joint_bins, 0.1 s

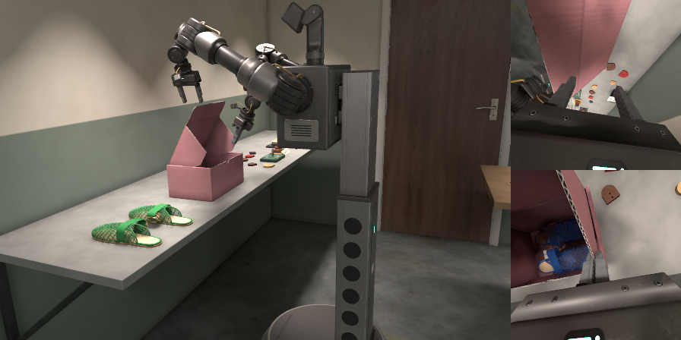R joints 114 25 -119 137 -70 -25 19, 481 -199 200, 48 1 -88, -1 -100 -1, 2. L joints 121 -2 -108 60 -65 46 74, 596 -48 397, -1 -38 -93, 100 1 -1, 70. Torso joints 771. Base. Camera -358 1444 522, 40 -88 -24, -91 -40 -3

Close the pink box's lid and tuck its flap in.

128 129 128 129 128 127 128 0 125 128 129 130 129 124 129 163 128 128 128 128
